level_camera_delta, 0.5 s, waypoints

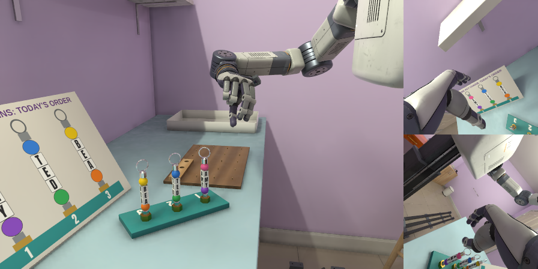R 85 157 730, -14 82 -55, 37 -47 -80, 33, tips 15 23 125, 24 70 125, 7 71 125, -10 40 66, -21 39 60. L -215 -132 642, 0 100 0, 98 0 -21, 96, tips 15 12 123, 21 -106 124, 4 -106 125, -13 -107 122, -28 -104 102. Camera 364, 0 26 97, 100 2 0

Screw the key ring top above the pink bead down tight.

done
